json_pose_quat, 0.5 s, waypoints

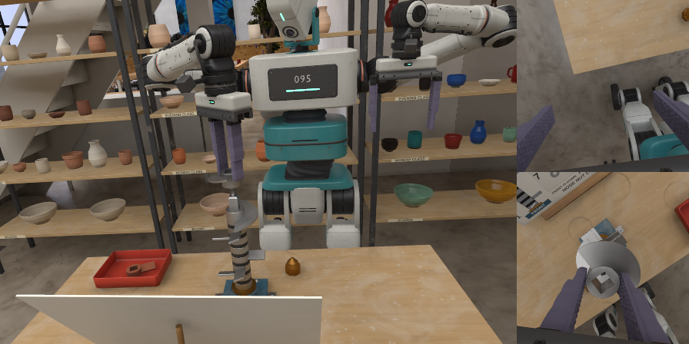R 535 -151 334, 0 0 -100, -65 -76 0, 42. L 300 249 358, 0 0 -100, 0 -100 0, 128. Base. Camera 1204 22 587, -92 -16 -35, -14 99 -8
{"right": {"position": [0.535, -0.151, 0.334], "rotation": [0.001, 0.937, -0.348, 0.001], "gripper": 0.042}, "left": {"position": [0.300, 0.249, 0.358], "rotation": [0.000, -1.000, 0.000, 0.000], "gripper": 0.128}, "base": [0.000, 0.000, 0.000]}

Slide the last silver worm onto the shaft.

{"right": {"position": [0.535, -0.151, 0.323], "rotation": [-0.001, 0.938, -0.348, 0.001], "gripper": 0.030}, "left": {"position": [0.301, 0.249, 0.358]}}
